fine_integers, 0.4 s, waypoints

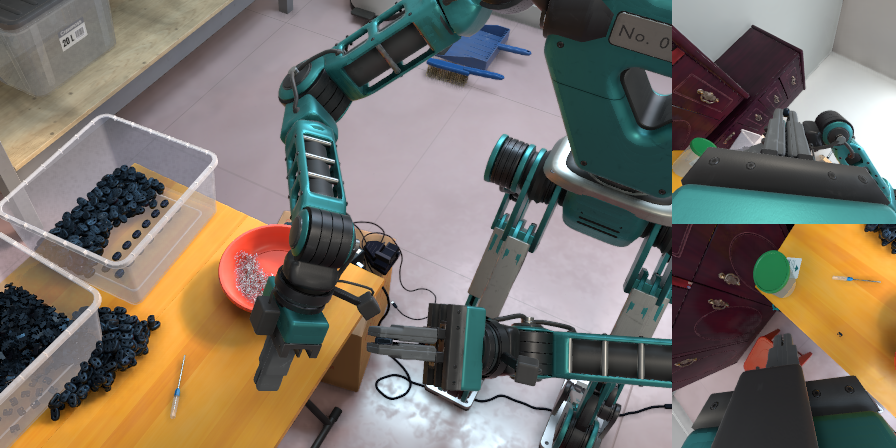R 533 -285 194, 50 -9 -86, -59 -76 -27, 1. L 478 -161 314, 60 -68 42, -77 -34 54, 7. Camera 833 -17 954, -56 -32 -76, -51 86 1
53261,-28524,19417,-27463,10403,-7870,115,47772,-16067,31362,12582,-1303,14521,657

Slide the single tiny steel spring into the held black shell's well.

52651,-24141,26325,-27736,4249,-10572,0,47772,-16078,31369,12592,-1299,14519,0
